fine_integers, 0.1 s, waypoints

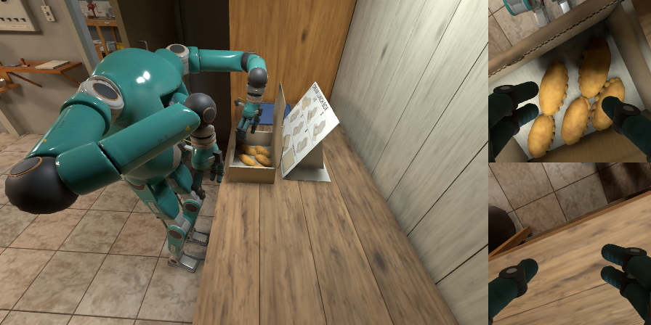R 348 -288 155, 0 0 -100, 17 99 1, 58, tips 0 -38 145, 12 37 147, -12 37 147. L 381 75 120, -12 -2 -99, 37 93 -6, 58, tips 0 39 145, 12 -36 147, -12 -37 147. Base. Camera 542 -701 599, -17 76 -62, 97 23 2
34801,-28844,15469,2631,31263,80,5835,0,-3831,14534,1151,3706,14653,-1152,3724,14687,38136,7486,11999,-5718,-29745,661,5831,0,3873,14538,1151,-3632,14655,-1151,-3704,14699,0,0,0

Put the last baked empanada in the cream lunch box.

34784,-28747,15485,2555,31296,109,5864,0,-3747,14602,1151,3632,14656,-1151,3750,14690,36759,16547,12245,363,-30403,572,5941,0,3897,14534,1152,-3666,14659,-1152,-3738,14703,29,-28,-4
